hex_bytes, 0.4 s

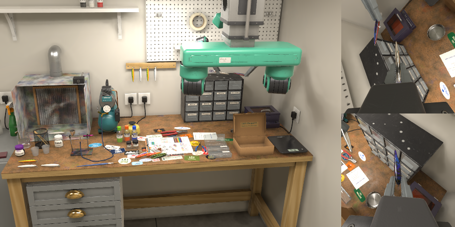R 488 621 2196, -45 78 44, 70 0 71, 13. L 301 595 2170, 48 80 36, -28 52 -80, 10. Base. Camera 985, 0 38 93, 100 -1 0

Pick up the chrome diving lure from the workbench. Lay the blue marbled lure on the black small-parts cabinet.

7FF7FB7FC800800800FFF800800800800800800FFFB41868A0E
